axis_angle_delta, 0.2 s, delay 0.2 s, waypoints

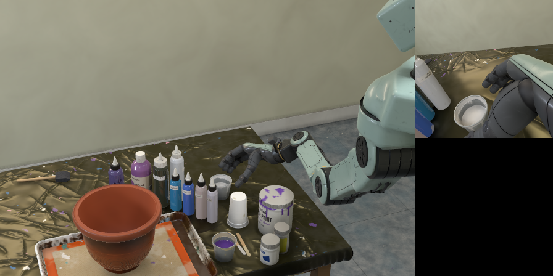R 630 -466 83, 51 57 -64, 75 -67 0, 95, tips 20 -2 149, 27 112 150, 5 112 150, -16 113 145. Camera -94 1270 1344, 36 -78 -51, -91 -42 0

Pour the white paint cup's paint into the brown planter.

position: 2.2 1.9 -2.9; rotation: -0.36 -0.46 -0.81 0.5; gripper: 8.6; thumb: 0.0 0.4 0.0; index: 0.0 -0.2 0.0; middle: 0.0 -0.2 0.0; ring: 0.0 -0.2 0.0
